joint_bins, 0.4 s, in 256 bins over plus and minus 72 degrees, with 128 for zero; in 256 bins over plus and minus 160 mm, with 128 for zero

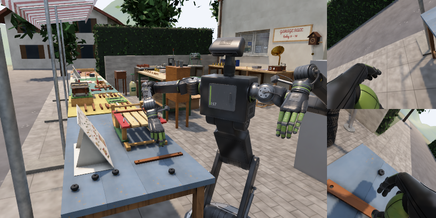R joints 70 75 -84 122 91 -46 -20, 386 -219 97, 0 1 -100, 47 88 1, 37, tips 15 21 125, 24 73 126, 6 73 125, -10 40 66, -21 40 59. L joints 19 83 15 121 85 -90 26, 383 384 311, 0 0 -100, -100 9 0, 96, tips 15 12 123, 21 -106 124, 4 -106 125, -13 -107 122, -28 -104 102. Torso joints 453. Base. Camera 1264 529 592, -75 -61 -25, -63 78 0

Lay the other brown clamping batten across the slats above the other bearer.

122 125 125 125 123 134 126 99 128 128 128 128 128 128 128 128 128 128 128 128 128 128 128 128 128 128 128 128 128 128 255 128 128 128 128 128 128 128 128 128 128 128 128 128 128 128 128 128 128 128
